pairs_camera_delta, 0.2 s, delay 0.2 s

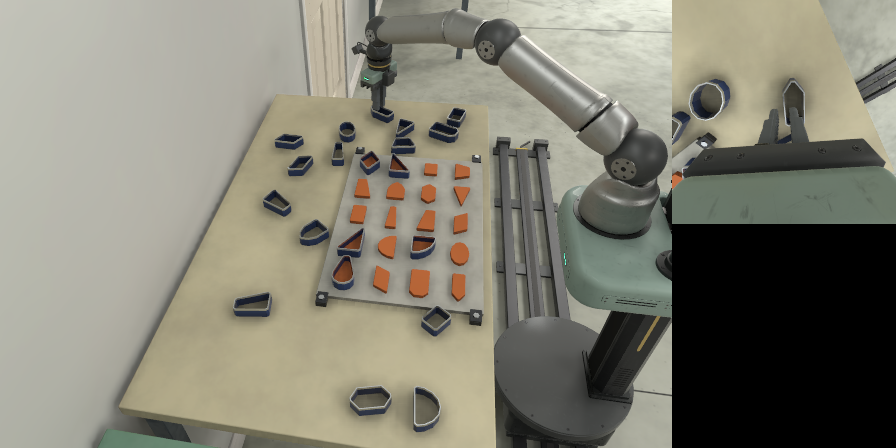R 127 -357 1607, 5 72 69, 67 -54 51, 15. Base. Camera 915, -5 -72 -69

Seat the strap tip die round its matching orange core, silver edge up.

position x=+1 y=+10 z=+11 rotation rx=+0.1 ry=+0.1 rz=+0.1 | base forward=+0 left=+0 turn_left=+0.0
